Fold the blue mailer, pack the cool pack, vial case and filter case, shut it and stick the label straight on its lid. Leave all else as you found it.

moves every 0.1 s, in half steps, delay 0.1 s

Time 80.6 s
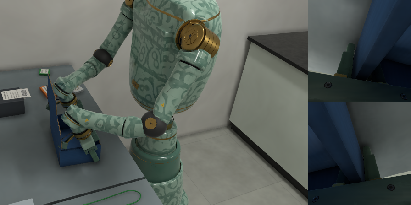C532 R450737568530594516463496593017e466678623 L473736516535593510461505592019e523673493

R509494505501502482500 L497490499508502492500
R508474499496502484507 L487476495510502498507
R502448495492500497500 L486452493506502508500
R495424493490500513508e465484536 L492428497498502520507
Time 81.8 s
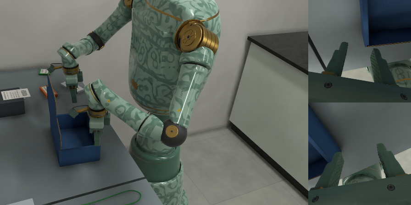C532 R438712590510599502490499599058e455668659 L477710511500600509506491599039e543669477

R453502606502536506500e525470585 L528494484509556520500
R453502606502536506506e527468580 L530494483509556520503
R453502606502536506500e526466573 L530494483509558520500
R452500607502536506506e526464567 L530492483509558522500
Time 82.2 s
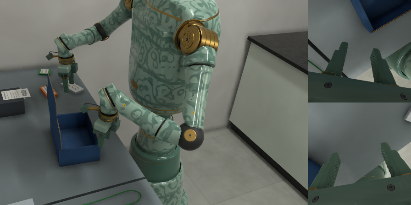C532 R427712614507600500519498598070e460662676 L483708507489598518550490586042e557668475

R452500607502536506500e526462561 L531492485509558522500
R452500607502536506506e523462555 L531492485509556520500
R454502608502536506500e523462549 L531492485509556520500
R453502606502536506506e521466541 L529494486508552518503
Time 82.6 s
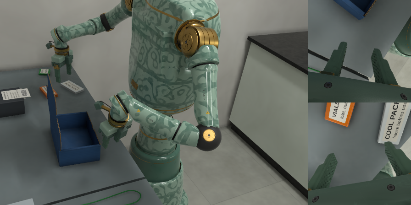C532 R417712634504600500541499591082e465654688 L489707504484595528578495562042e569665472

R452500607502536506500e520470533 L518496490505534513500
R456500601502532506500 L507500497502514506500
R472500564502520504500
R490502524501508502500 L500500500
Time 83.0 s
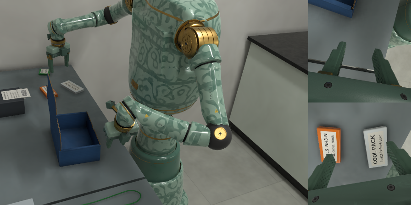C532 R407713655500600500563500578088e468648694 L492706503483593534589500545045e572663472

hold
hold
hold
hold
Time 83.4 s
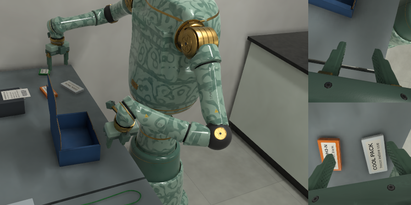C532 R407713656500600500563500577088e468648694 L492706503483593534589500545045e572663472

hold
hold
R501498502
R501498502
hold
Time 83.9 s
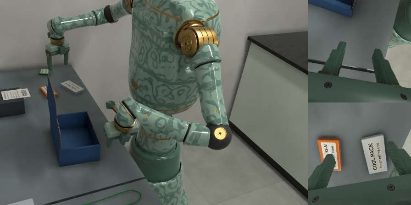C532 R407713656500600500563500578088e468648694 L492706503483593534589500545045e572663472

hold
B498502500
B492509500
B483518500
B476525500
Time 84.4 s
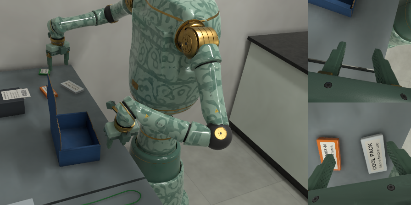C532 R410713654500600500563500578088e472648692 L496706501484593534589499545045e577663470

B473528500
B474527500
B479522500
R498502501 B487514500
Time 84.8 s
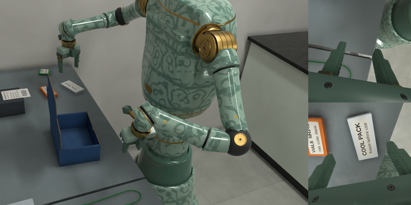C532 R424712649500600500563500578088e486648687 L510706496483593534589500545045e591663465

hold
hold
hold
hold
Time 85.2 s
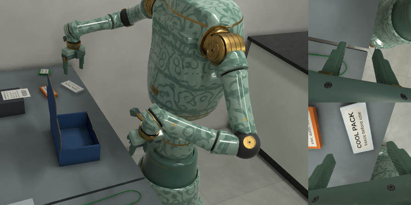C532 R427713648500600500563500578088e488648687 L512706495483593534589500545045e592663465

hold
hold
hold
R499552503
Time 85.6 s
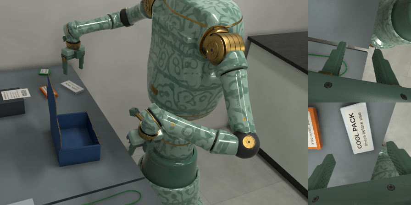C532 R427713648500600500563500578088e488648687 L512706495483593534589500545045e592663465

R502594504
R503578501
R501530502
hold
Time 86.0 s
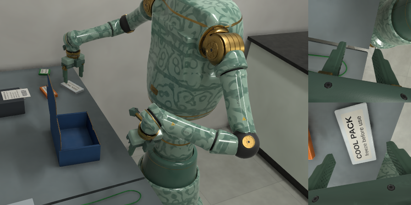C532 R427726649500600500563500578088e490656682 L512706495483593534589500545045e592663465

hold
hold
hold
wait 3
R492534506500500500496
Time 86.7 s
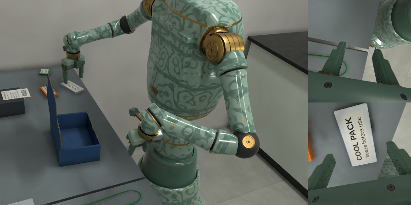C532 R427726649500600500563500578088e490656682 L512706495483593534589500545045e592663465

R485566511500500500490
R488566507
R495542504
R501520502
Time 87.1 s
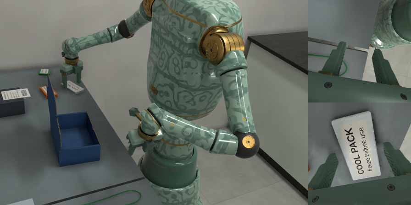C532 R425737650500600500563500577078e489661676 L512706495483593534589500545045e592663465

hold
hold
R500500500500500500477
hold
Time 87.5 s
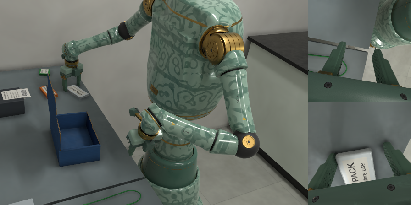C532 R425738650500600500563500577078e489662676 L512706495483593534589500545045e592663465

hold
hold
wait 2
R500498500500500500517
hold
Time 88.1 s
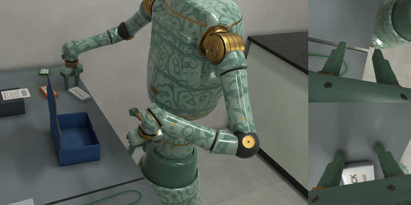C532 R425738650500600500563500577055e489662676 L512706495483593534589500545045e592663465

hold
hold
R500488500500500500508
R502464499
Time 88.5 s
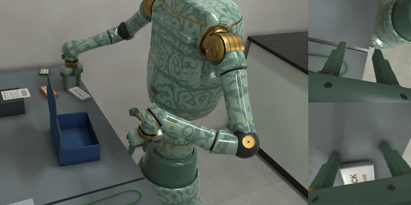C532 R425738650500600500563500577080e489661676 L512706495483593534589500545045e592663465

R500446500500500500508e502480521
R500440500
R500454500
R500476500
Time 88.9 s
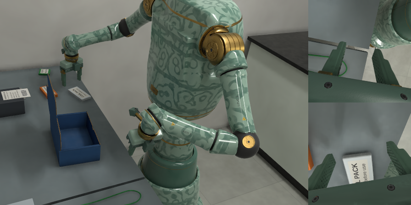C532 R425728650500600500563500578088e489657681 L512706495483593534589500545045e592663465

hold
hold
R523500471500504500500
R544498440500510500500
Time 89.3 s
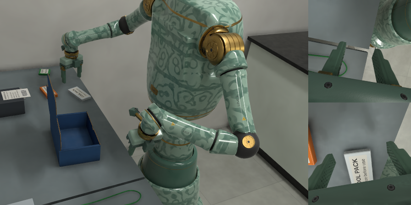C532 R425726650500600500563500577088e489656681 L512706495483593534589500545045e592663465

R558500426500512500500
R553500430500512500500
R533500456
hold
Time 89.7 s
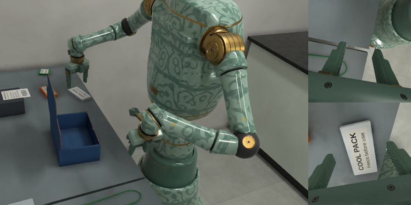C532 R437726635500600501570500572088e492659681 L512706495483593534589500545045e592663465

R501500497
hold
R500506500500500500496
R501534502e511522485
